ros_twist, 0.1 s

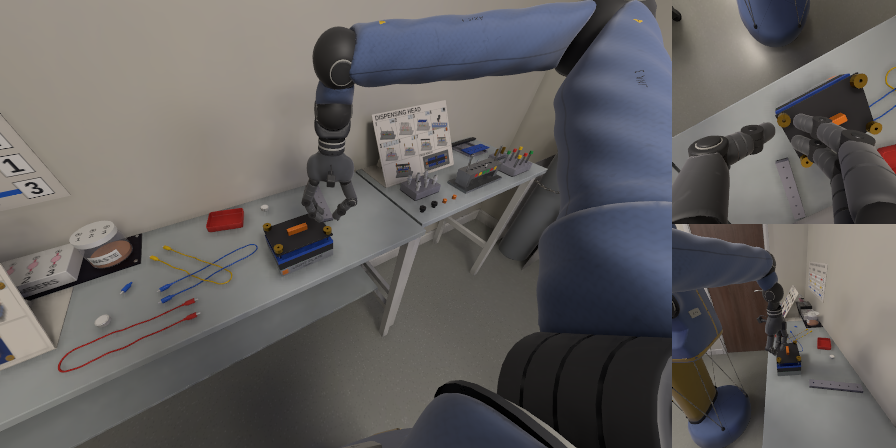R 618 -223 171, -1 7 -100, 42 90 6, 22, tips 0 -23 175, 15 21 177, -15 21 177. Base. Camera 133 -39 592, 69 -29 -66, -39 -92 0

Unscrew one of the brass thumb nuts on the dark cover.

twist: {linear: {x: -0.001, y: 0.001, z: -0.030}, angular: {x: -0.20, y: -0.02, z: -0.07}}
gripper: {position: 0.031}
thumb: {thumb_x: 0.000, thumb_y: 0.000, thumb_z: 0.000}
index: {index_x: 0.000, index_y: 0.000, index_z: 0.000}
middle: {middle_x: 0.000, middle_y: 0.000, middle_z: 0.000}
cmd_vel: {linear: {x: 0.000, y: 0.000}, angular: {z: 0.00}}
